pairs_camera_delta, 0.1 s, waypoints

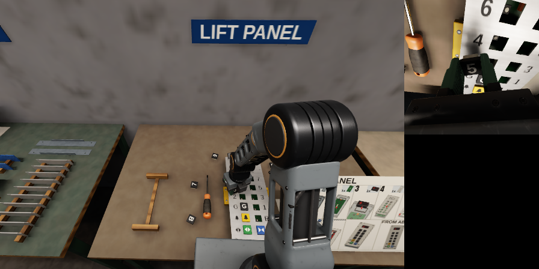R 132 222 729, -1 70 72, 94 -24 24, 29. Base. Camera 758, 0 -70 -72

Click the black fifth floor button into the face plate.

position x=+94 y=-18 z=+17 rotation rx=+0.0 ry=+15.4 rz=+15.1 grip=-29 | base forward=+1 left=+0 turn_left=-0.1
